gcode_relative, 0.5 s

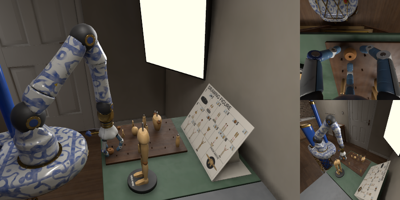R 320 165 36, 0 0 -100, 49 87 0, 55, tips 0 -35 146, 31 18 146, -31 18 146. Base. Camera 334 -773 828, 18 85 -49, 98 -21 -2

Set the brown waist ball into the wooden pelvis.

G91 G1 X0.0 Y-0.5 Z-5.7 A0.0 B0.0 C0.0 S41.2
M100 (thumb) 0.0 6.1 -0.1
M100 (index) -4.4 -2.3 0.0
M100 (middle) 4.4 -2.3 0.0
